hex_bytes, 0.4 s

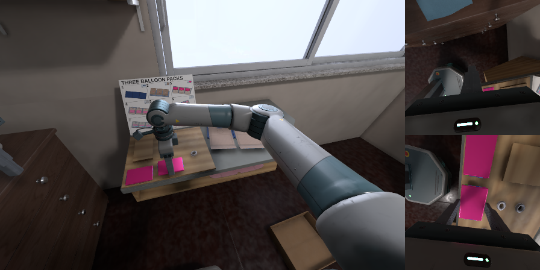R -137 515 404, 0 100 0, -24 0 97, 75. L -526 346 249, 0 100 0, -16 0 99, 0. Base. Head -9 40. Camera 558, 0 65 76, 100 0 0

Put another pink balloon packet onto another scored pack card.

3FC8FF7217F28028797597FB8007FD800800800FFF800800800800800
